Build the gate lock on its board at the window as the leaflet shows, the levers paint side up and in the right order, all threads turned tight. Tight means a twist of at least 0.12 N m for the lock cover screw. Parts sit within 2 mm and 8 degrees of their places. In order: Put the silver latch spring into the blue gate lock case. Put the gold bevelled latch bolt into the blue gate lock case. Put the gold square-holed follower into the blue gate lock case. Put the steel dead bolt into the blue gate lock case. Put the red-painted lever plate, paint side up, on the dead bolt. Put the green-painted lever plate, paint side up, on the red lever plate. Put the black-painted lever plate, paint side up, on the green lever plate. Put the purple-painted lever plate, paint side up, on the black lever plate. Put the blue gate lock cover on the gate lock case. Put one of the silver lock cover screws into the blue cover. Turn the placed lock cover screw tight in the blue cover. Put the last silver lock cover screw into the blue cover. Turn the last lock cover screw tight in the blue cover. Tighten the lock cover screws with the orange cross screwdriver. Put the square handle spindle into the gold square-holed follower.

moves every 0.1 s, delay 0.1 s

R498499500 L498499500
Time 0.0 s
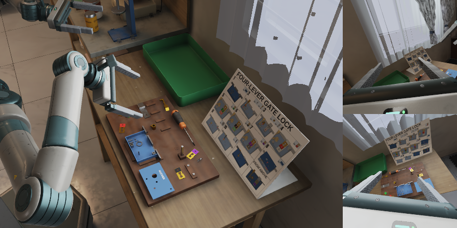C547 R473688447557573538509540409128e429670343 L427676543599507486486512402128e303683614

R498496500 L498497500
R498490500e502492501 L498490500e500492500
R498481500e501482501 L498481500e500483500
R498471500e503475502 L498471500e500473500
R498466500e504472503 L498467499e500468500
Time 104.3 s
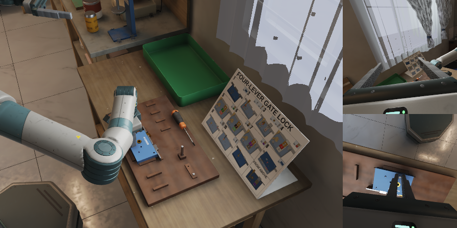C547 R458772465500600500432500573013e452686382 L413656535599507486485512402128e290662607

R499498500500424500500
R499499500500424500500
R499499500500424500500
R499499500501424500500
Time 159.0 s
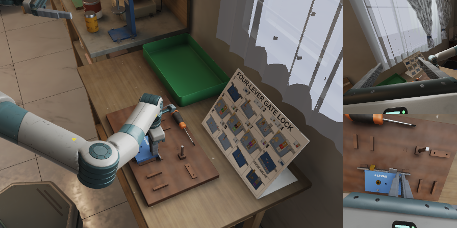C547 R481772454500600500531500405008e450684377 L413655535599507486485512402128e290662607

R499498500500576500500
R499498500500576500500
R499498500500576500500
R499498500500576500500
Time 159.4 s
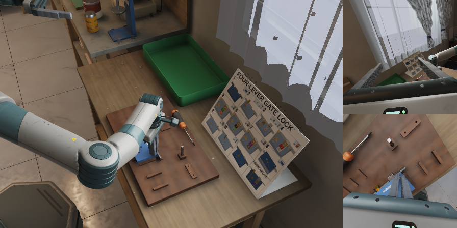C547 R481772454500600500440500420008e450684377 L413656535599507486485512402128e289662607

R499498500500576500500
R499498500500576500500
R499498500500576500500
R499498500500576501500e501501503
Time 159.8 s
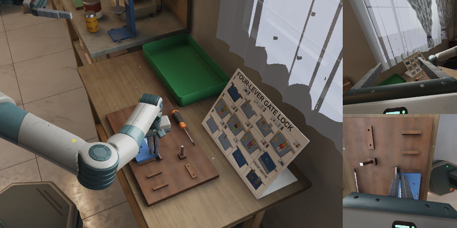C547 R481772454500600500400500492008e450685377 L413656535599507486485512402128e289662607

R499498500500576501500
R499498500500576500500
R499498500500576500500
R499498500500576500500
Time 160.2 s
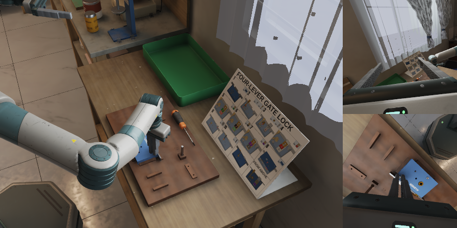C547 R481772454500600500421500561008e450685377 L413656535599507486485512402128e289662607

R499498500500576500500
R499498500500576500500
R499498500500576500500e501501502
R499498500500576500500
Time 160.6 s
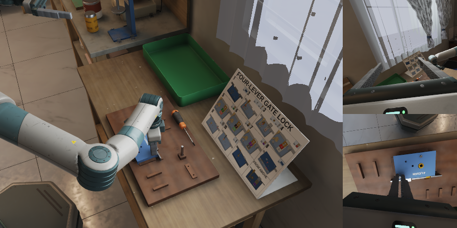C547 R481772454500600500504500600008e450686377 L413656535599507486485512402128e289662607

R499498500500576500500
R499498500500576500500
R499498500500576500500
R499498500500576500500
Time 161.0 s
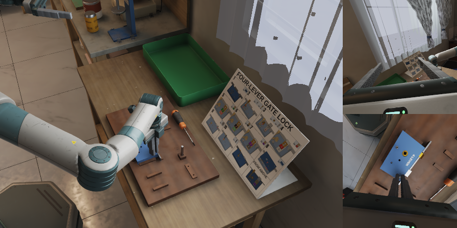C547 R481772454500600500578500563008e450687377 L413656535599507486485512402128e289662607

R499498500500575500500
R499498500500559500500
R499498500500536500500
hold
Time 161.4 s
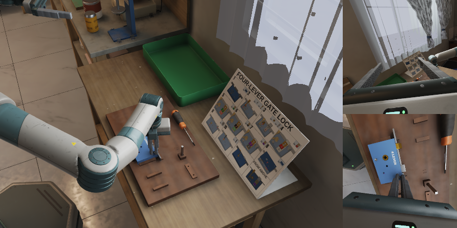C547 R481772454500600500600500502008e449688377 L413655535599507486485512402128e289662607

hold
hold
hold
R499498500500477499510e501497501
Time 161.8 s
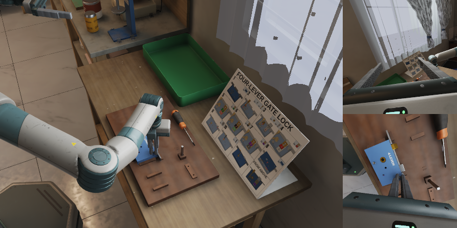C547 R481772454499600500600500494008e449688377 L413656535599507486485512402128e289662607

R499498500500453499505
R499498500500433499500
R498499499500426500500
R498499499500424500500
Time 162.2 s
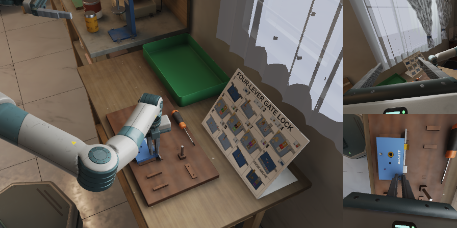C547 R481772454500600500586500551013e450687377 L413656535599507486485512402128e290662607

R498499499500423500500
R499499500500423500500e502497503
R499498500500423500500
R499498500500424500500
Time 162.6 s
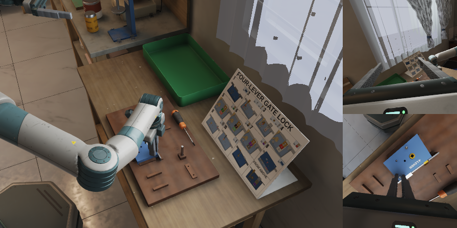C547 R481772454500600500517500599013e450686377 L413655535599507486485512402128e290662607

R499498500500424499500
R499499500500424499500
R499499500500423499500
R498499500500423500500
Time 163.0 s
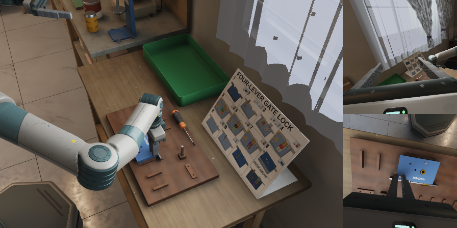C547 R482772454500600500437500578013e450685377 L413656535599507486485512402128e290662607

R498499500500423500500
R498499500500424500500
R499498500500424499500e502497503
R499498500500424499500
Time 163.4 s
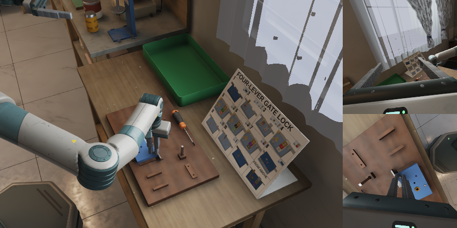C547 R481772454500600500400500503013e450685377 L413656535599507486485512402128e290662607

R499498500500423499500
R499499499500423500500
R499499499500423500500
R499499499500423500500
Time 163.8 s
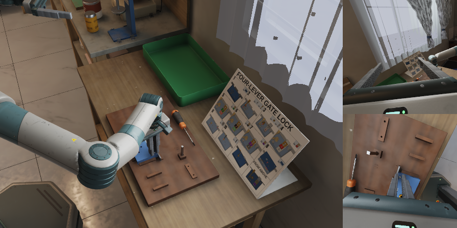C547 R481772454500600500425500434013e450684377 L413656535599507486485512402128e290662607

R499498500501423499500
R499498500501424499500e501497501
R499498500501428499500
R498498500500447500500
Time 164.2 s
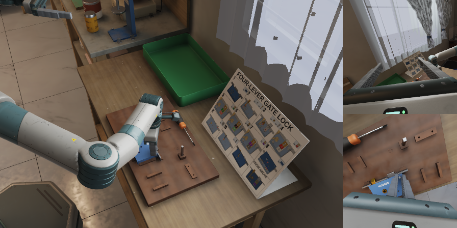C547 R482772454500600500510500401013e450683377 L413655535599507486485512402128e290662607

R498499500
hold
hold
hold
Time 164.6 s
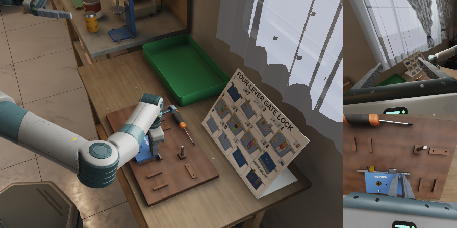C547 R481772454500600500536500407013e451683377 L413656535599507486485512402128e290662607

hold
R499498500500523499487
R499498500500546500500
R499499500500565500500
R499499500500571500500
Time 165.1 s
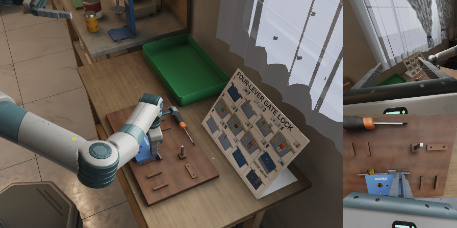C547 R481772454500600500518500402008e450684377 L413656535599507486485512402128e290662607

R499499500500573500500
R499499500500573500500e501500502
R499499500500574500500
R499499500500574500500
